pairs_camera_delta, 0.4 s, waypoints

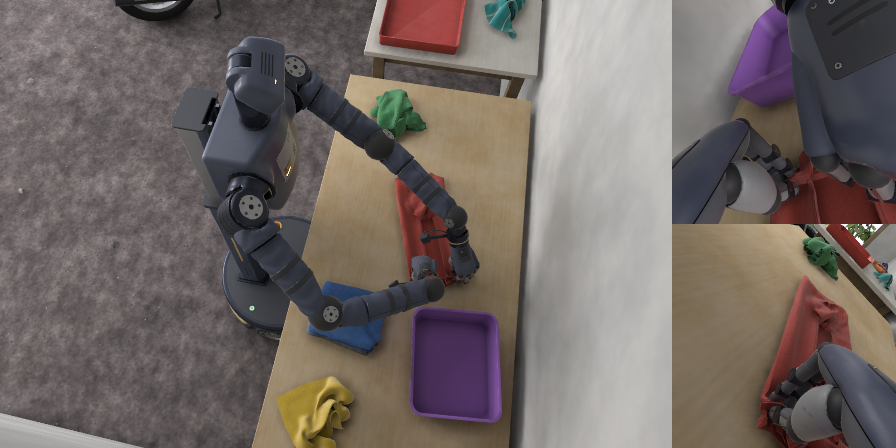R 253 165 1684, 3 42 91, -1 -91 42, 0, tips 15 36 124, 22 51 126, 3 51 126, -13 47 122, -28 49 109. L 379 166 1680, 4 48 87, -35 -81 47, 1, tips 14 -36 125, 21 -52 126, 4 -52 126, -13 -47 122, -27 -49 109. Base. Camera 2382, -2 -45 -89

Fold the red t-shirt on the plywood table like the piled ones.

R: position x=+0 y=-1 z=-2 rotation rx=+0.0 ry=-0.3 rz=+0.2 thumb thumb_x=+5 thumb_y=+35 thumb_z=-18 index index_x=-3 index_y=-21 index_z=-10 middle middle_x=+2 middle_y=-11 middle_z=-6 ring ring_x=+0 ring_y=+0 ring_z=+0 little little_x=+0 little_y=+1 little_z=+0 | L: position x=+0 y=-3 z=+0 rotation rx=+0.2 ry=-0.3 rz=+0.1 grip=-1 thumb thumb_x=+6 thumb_y=-39 thumb_z=-20 index index_x=-2 index_y=+22 index_z=-11 middle middle_x=+1 middle_y=+11 middle_z=-6 ring ring_x=+0 ring_y=+0 ring_z=+0 little little_x=+0 little_y=+0 little_z=+0 | base forward=+0 left=+0 turn_left=+0.0
